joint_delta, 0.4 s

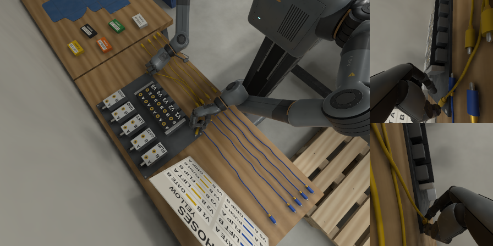R joints 22 80 -66 114 -35 -50 77, 558 -325 28, 56 -49 -67, 82 46 34, 0, tips 16 35 123, 24 56 125, 6 45 64, -14 43 57. L joints 89 47 -127 116 -7 -68 88, 569 73 40, 61 37 -70, -69 68 -24, 11, tips 17 -27 124, 25 -66 125, 6 -44 75, -13 -40 67. Torso joints 632. Base. Camera 729 240 754, -18 -29 -94, -78 62 -5

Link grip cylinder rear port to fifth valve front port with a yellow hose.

R500501500501501500499500t503509497i499491497m500500500r500500500 L483514507494463517451501t500500500i500500500m500500499r500500500 B500500500
